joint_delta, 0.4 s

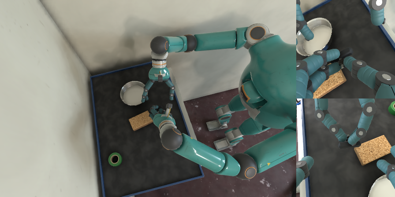R joints 90 39 -19 79 82 -96 58, 606 -57 147, 19 62 -76, 98 -17 10, 106, tips 0 -58 146, 12 74 146, -12 56 147. L joints 97 36 -34 60 -80 87 -164, 618 -3 126, 0 -73 -69, -88 32 -34, 4, tips 0 6 145, 12 -17 147, -12 -15 147. Torso joints 433. Camera 675 286 888, -2 -43 -90, -97 23 -8

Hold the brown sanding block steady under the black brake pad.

R463506491597405554694501t500499500i500500500m500501500 L536491478435465483520496t500495498i500499500m500507498
